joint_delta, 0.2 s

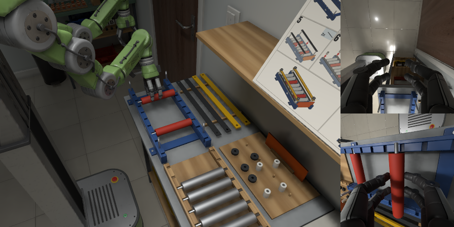R joints -42 38 -25 88 94 156 60, 440 27 81, -1 -40 -92, 1 92 -40, 25, tips 18 -20 146, 18 21 146, -18 21 146, -18 -20 146. L joints 32 -7 55 66 63 -152 -148, 443 422 170, 0 0 -100, 100 0 0, 33, tips 18 25 147, 18 -25 147, -18 -25 147, -18 25 147. Torso joints 815. Base. Camera 190 -835 799, 25 69 -68, 92 -39 -5

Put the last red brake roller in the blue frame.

R498505498487539462541485t500524489i500466483m500466483r500533483 L500500498501500501500501i500500500m500500500r500500500 B500500500
